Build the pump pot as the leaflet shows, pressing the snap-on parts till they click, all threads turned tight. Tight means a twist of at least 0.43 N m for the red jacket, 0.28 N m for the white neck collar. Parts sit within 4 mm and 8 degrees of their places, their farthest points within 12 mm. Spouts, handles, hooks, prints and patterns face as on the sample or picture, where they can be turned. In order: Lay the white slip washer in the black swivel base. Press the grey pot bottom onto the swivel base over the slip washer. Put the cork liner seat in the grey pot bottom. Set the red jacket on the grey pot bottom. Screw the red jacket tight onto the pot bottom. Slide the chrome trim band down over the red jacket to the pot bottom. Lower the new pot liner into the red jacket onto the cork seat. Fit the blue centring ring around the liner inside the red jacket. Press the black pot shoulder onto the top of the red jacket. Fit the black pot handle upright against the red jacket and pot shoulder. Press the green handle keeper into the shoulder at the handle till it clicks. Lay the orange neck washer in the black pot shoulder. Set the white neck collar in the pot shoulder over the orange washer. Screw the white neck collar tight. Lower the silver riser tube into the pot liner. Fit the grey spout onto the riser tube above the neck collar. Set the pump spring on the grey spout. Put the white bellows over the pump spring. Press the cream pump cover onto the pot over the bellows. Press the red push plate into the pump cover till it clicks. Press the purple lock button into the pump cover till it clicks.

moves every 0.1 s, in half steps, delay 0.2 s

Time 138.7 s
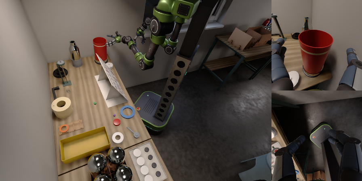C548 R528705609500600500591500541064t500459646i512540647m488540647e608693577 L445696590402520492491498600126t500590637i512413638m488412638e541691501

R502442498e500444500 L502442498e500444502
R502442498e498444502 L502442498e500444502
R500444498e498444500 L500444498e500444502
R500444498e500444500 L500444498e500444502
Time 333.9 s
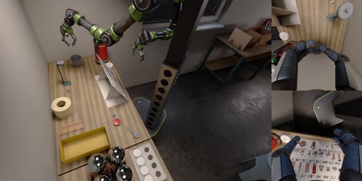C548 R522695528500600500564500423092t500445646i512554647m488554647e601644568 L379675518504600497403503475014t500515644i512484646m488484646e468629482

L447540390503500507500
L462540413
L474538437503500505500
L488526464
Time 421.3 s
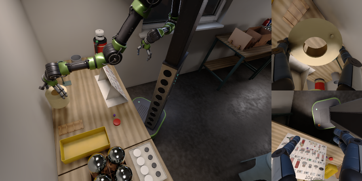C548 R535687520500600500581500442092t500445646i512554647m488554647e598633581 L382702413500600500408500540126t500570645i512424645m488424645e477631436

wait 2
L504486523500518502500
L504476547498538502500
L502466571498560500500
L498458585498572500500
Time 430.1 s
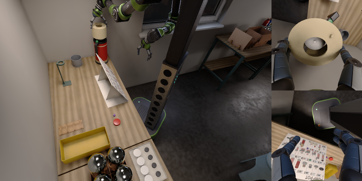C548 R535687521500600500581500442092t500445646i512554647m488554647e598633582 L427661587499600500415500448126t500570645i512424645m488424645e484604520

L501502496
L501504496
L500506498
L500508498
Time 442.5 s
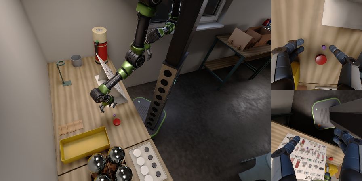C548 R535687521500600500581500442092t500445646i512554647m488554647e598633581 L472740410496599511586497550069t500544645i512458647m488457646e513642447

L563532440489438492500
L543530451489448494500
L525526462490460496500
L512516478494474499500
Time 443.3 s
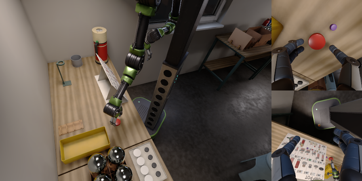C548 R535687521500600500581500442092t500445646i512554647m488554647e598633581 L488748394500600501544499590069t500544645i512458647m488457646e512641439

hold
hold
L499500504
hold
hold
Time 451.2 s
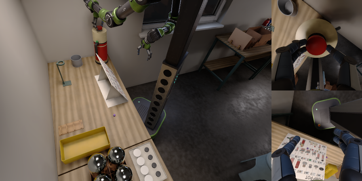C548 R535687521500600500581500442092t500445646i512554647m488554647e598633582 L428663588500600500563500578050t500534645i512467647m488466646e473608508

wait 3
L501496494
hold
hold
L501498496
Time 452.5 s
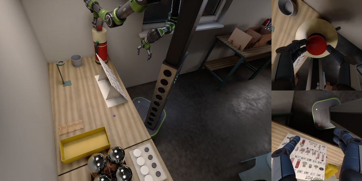C548 R535687521500600500581500442092t500445646i512554647m488554647e598633582 L428663588500600500563500578050t500534645i512467647m488466646e473609508

L502512498
L502512498
L501514496
L501514496
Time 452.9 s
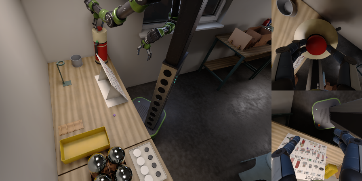C548 R535687521500600500581500442092t500445646i512554647m488554647e598633582 L428665588500600500563500578050t500534645i512467647m488466646e473609508

hold
hold
hold
Lt500494499i500506498m500506499
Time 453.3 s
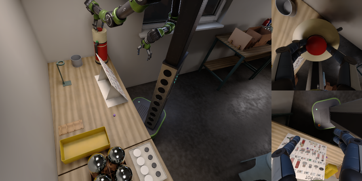C548 R535687521500600500581500442092t500445646i512554647m488554647e598633582 L428667588500600500563500578050t500534645i512467647m488466646e473608508

L500498498t500499500i500501500m500501500
Lt500501500i500499500m500499500
L500494498t500502500i500497500m500497500
L500476498t500503500i500496500m500496500
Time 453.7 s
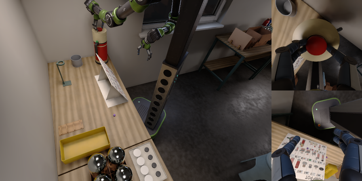C548 R535687521500600500581500442092t500445646i512554647m488554647e598633582 L428667588500600500563500578052t500535645i512466647m488466647e473608508

L501458496t500504500i500496500m500496500
L493456485i500497500
L484470473
L473486459
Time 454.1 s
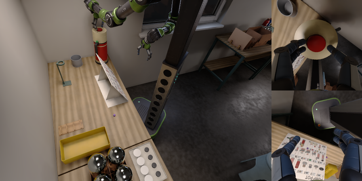C548 R535687521500600500581500442092t500445646i512554647m488554647e598633582 L428663588500600500563500578059t500538645i512462647m488462647e473608508

L467496454
L473508459
L483516471
L491514484
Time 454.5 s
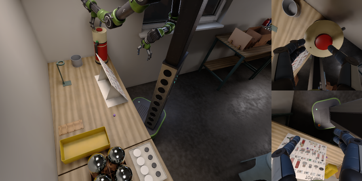C548 R535687521500600500581500442092t500445646i512554647m488554647e598633582 L424661582500600500563500578061t500539645i512461647m488461647e471610505

hold
hold
hold
hold
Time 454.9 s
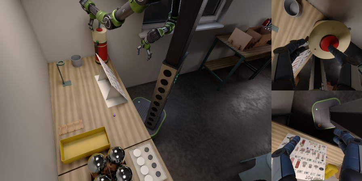C548 R535687521500600500581500442092t500445646i512554647m488554647e598633582 L422663580500600500563500578061t500539645i512461647m488461647e471611504

L503502496
L503506496
L503510496
L502512498
L502514498
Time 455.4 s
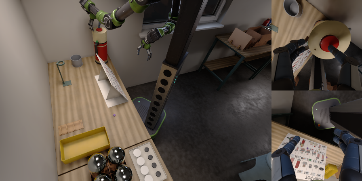C548 R535687521500600500581500442092t500445646i512554647m488554647e598633582 L422664580500600500563500578061t500539645i512461647m488461647e471611503

L502512498
hold
Lt500501501
hold
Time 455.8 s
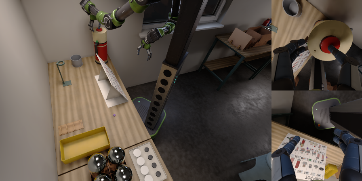C548 R535687521500600500581500442092t500445646i512554647m488554647e598633582 L422666580500600500563500578061t500539645i512461647m488461647e471611504

Lt500502501
L500500498500500500500
hold
hold
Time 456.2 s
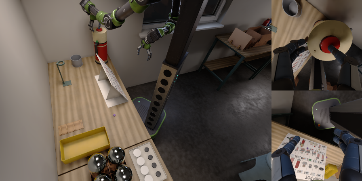C548 R535687521500600500581500442092t500445646i512554647m488554647e598633582 L422666580500600501563499578061t500539645i512461647m488461647e470610503

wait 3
L503504496498500502500
L501506494
hold
hold
L501512496
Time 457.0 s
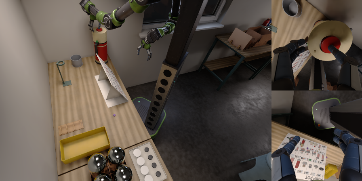C548 R535687521500600500581500442092t500445646i512554647m488554647e598633582 L422666580500600501563499578062t500541646i512461647m488461647e470610504

L501514494
L501516494
hold
hold
hold
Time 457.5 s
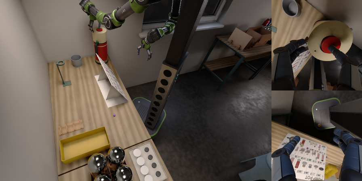C548 R535687521500600500581500442092t500445646i512554647m488554647e598633582 L422666580501600502563498578063t500541645i512461647m488461647e470610503

L501518494t500499501
L501522494
L501522492
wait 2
L501524492
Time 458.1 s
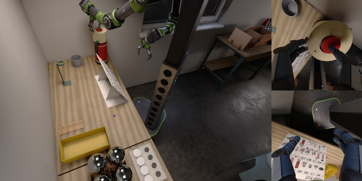C548 R535687521500600500581500442092t500445646i512554647m488554647e598633581 L421666580501600502563497578062t500541645i512461647m488461647e470610503

L501526492t500498501
L501528492
L501530492
hold
L499530492
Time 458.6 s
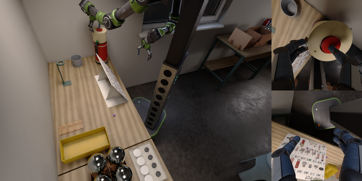C548 R535687521500600500581500442092t500445646i512554647m488554647e598633581 L421666580501600503563497578063t500541645i512461647m488461647e470610503

hold
Lt500497501
L501530492
hold
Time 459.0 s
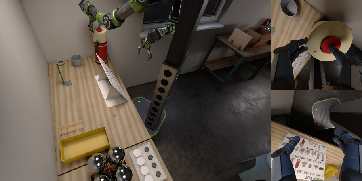C548 R535687521500600500581500442092t500445646i512554647m488554647e598633581 L421666580502600504563496578063t500541645i512461647m488461647e469610503

L501532492
L502534490
L502536490
L502538488
Lt500496502
L502538490
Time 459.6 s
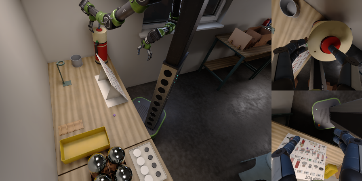C548 R535687521500600500581500442092t500445646i512554647m488554647e598633581 L421667580502600504563496578062t500541645i512461647m488461647e469610503

hold
hold
L503516494
L504492501
L506468503
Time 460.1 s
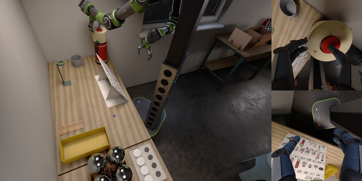C548 R536687521500600500581501442092t500445646i512554647m488554647e598633581 L422667580502600505563495578062t500541645i512461647m488461647e469610503

L506450503
L506450501t500500499
Lt500502499
Lt500503499
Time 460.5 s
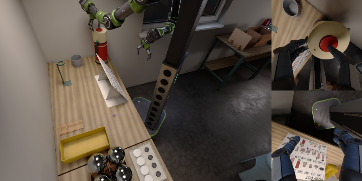C548 R535687521500600500581500442092t500445646i512554647m488554647e598633581 L421662581501600501563499578059t500537647i512461647m488461647e470611503

hold
hold
hold
hold
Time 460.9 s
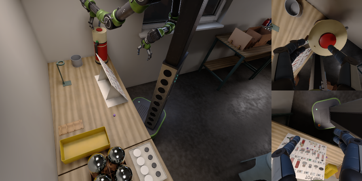C548 R535687521500600500581500442092t500445646i512554647m488554647e598633582 L422659580500600500563500578061t500540646i512461647m488461647e471610504

L496494467501500496500t500496500i500504500m500504500
L489492431501502494500t500488500i500512500m500512500
L484500392502502490500i500512500
L482514369502504490500t500487500i500512500m500512500
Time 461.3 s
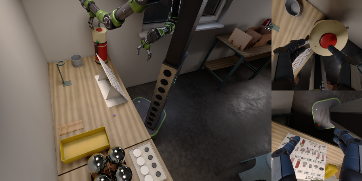C548 R535687521500600500581500442092t500445646i512554647m488554647e598633582 L422659578501600500563500578059t500538646i512463647m488462647e471611503

L486532360t500497499i500502499m500502499
L487548360499502494500t500493498i500505499m500505499
L493558363t500499500i500501500m500501500
L494564367t500495499i500504500m500504500
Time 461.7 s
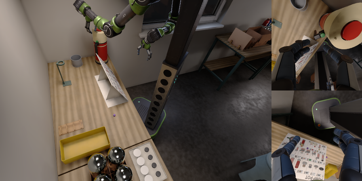C548 R535687521500600500581500442092t500445646i512554647m488554647e598633582 L419662558505600501564496577036t500526646i512474647m488473646e471619492

L498568368498500498500t500492498i500506499m500505499
L500570368t500499500i500501500m500500501
L502570368t500497499i500503499m500503499
L504572369t500504502i500499501m500500501
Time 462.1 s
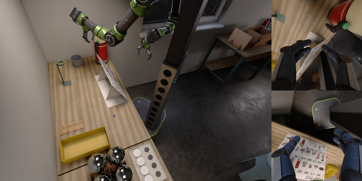C548 R535687521500600500581500442092t500445646i512554647m488554647e598633582 L418671539507600501564495577028t500522645i512477646m488477646e476627480

L508572370500498502500
L512572370
L518572371499498504500
L524574372
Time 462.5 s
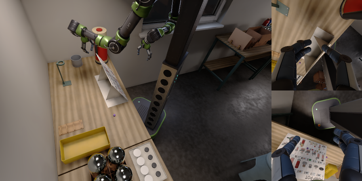C548 R535687521500600500581500442092t500445646i512554647m488554647e598633582 L418685515507600501564495577028t500523645i512478647m488478647e482633469

L530576375499500504500
L535576378499500504500
L539574379
L543572380497500504500
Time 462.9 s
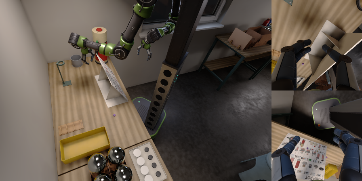C548 R535687521500600500581500442092t500445646i512554647m488554647e598633582 L421695496506600501563496577029t500523646i512477647m488478647e490637460

L545570378497500504500
L549570379
L552566377497502504500
L553564377
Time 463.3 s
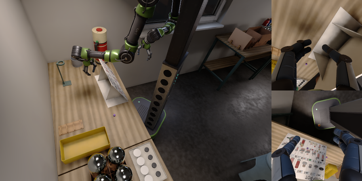C548 R535687521500600500581500442092t500445646i512554647m488554647e598633582 L428709474503600501563497577029t500523646i512477647m488478647e499640455

L556560376497504504500
L560558376
L562554377499504504500
L566550377500504502500
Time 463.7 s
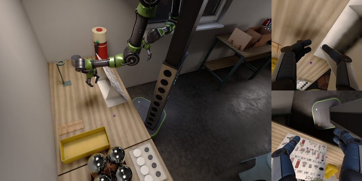C548 R535687521500600500581500442092t500445646i512554647m488554647e598633581 L437720453502600500564499577029t500523646i512478647m488478647e506641451

L570546378498504502500
L576542379498506500500
L583540384498506500500
L592542392500506498500
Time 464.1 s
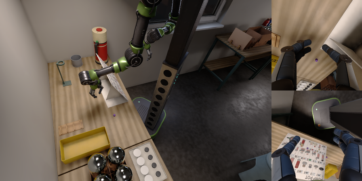C548 R535687521500600500581500442092t500445646i512554647m488554647e598633581 L447728433500600501566499575029t500523646i512478647m488478647e510641449

L605546410498506498500
L614550428498506498500
L616554449498508498500
L608554464498506500500
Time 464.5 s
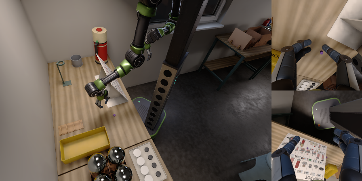C548 R535687521500600500581500442092t500445646i512554647m488554647e598633581 L462736416501600501568498573029t500523646i512478647m488478647e512642448

L589552479496506501500
L565546487
L538532492496504501500
hold
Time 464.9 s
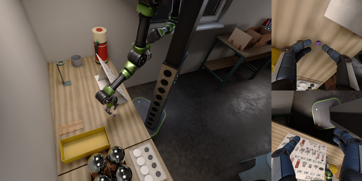C548 R535687521500600500581500442092t500445646i512554647m488554647e598633581 L479744410500600501571499571029t500523646i512478647m488478647e516642449

hold
hold
hold
hold
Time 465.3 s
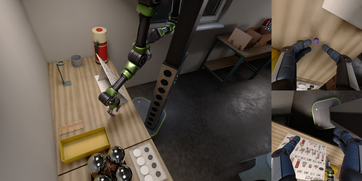C548 R535687521500600500581500442092t500445646i512554647m488554647e598633581 L482748410500600499572500569029t500523646i512478647m488478647e517642450

hold
hold
L502500502
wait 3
L502520500
L502540502
L502550502
L500544500
